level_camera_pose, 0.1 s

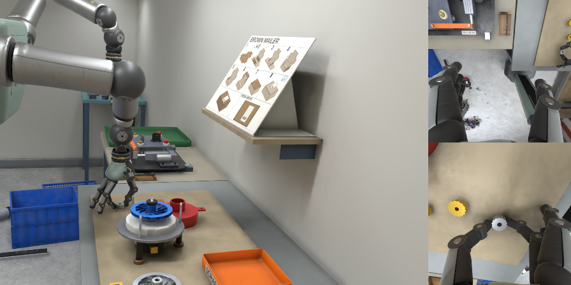R -269 541 1298, 1 100 -1, -79 0 -61, 24, tips 0 -22 145, 23 78 145, 0 20 147, -23 84 143. L -376 249 1629, 0 100 0, 24 0 -97, 126, tips 0 76 145, 23 -74 147, 0 -74 147, -23 -74 147. Base. Camera 572, 2 23 97, 100 -8 0
R433635575501600499421500439024t500500500i500500500m500500500r500500500 L406562657500600500524500403126t500500500i500500500m500500500r500500500 B500500500

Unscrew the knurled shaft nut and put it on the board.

R433631574501600499420501440030t500496500i500506497m500504500r500504498
